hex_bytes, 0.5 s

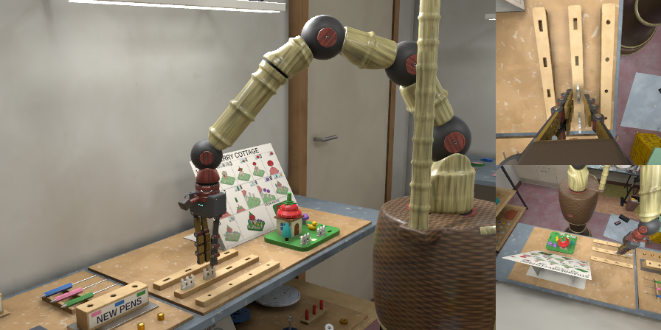R -110 560 1415, -1 100 0, 78 1 -63, 22. Base. Camera 645, 0 21 98, 100 1 0

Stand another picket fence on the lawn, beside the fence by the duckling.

7FB804947800800800FFE800800800
